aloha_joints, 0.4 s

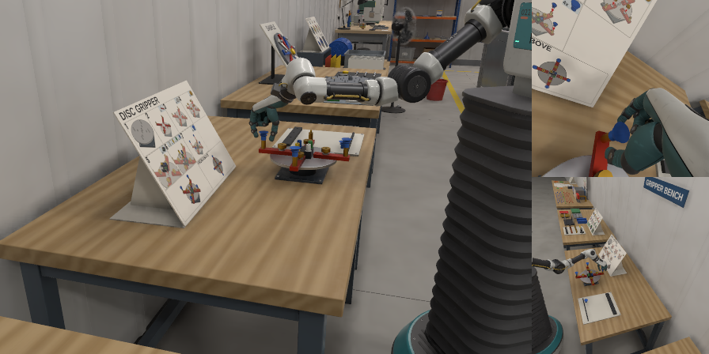R joints 47 1 48 -30 -69 50, 658 -326 931, 1 -6 -100, 68 -73 5, 24, tips 15 20 124, 15 74 125, 7 45 69, -10 41 61, -22 40 55. Torso joints 412. Base. Camera 1010 991 1327, -25 -90 -36, -97 26 1
[0.813, 0.022, 0.846, -0.528, -1.199, 0.876, 0.25, 0.015, 0.020, 0.124, 0.015, 0.074, 0.125, 0.007, 0.045, 0.069, -0.010, 0.041, 0.061, -0.022, 0.040, 0.055, 0.412, 0.000, 0.000, 0.000]

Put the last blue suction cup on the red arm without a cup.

[0.803, 0.075, 1.013, -0.439, -1.334, 0.779, 0.25, 0.015, 0.019, 0.124, 0.015, 0.075, 0.125, 0.007, 0.044, 0.074, -0.010, 0.040, 0.066, -0.021, 0.039, 0.059, 0.412, 0.000, 0.000, 0.000]
